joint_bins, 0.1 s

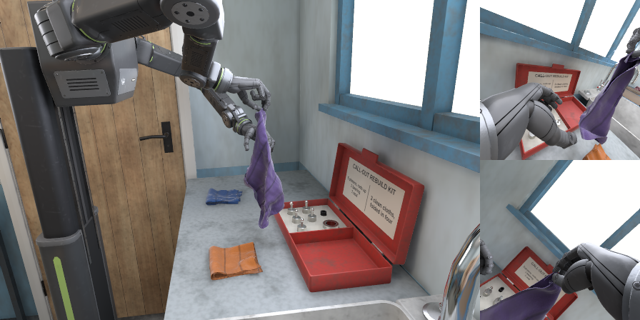R joints 102 37 -122 136 11 -81 112, 481 -71 399, 46 7 -88, 87 13 47, 0, tips 14 38 102, 19 49 104, 5 48 104, -9 36 47, -18 35 43. L joints 69 49 -111 97 52 11 83, 487 59 258, -18 -84 -51, -97 23 -3, 56, tips 13 -5 104, 17 -74 105, 3 -74 105, -11 -74 102, -23 -74 91. Torso joints 936. Base. Camera 348 -926 514, 8 96 -28, 99 -9 -5

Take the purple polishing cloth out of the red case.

128 128 128 128 128 128 128 0 128 128 128 128 128 128 128 128 128 128 128 128 128 128 128 132 125 123 125 129 134 137 176 128 128 128 128 128 128 128 128 128 128 128 128 128 128 128 128 128 128 128
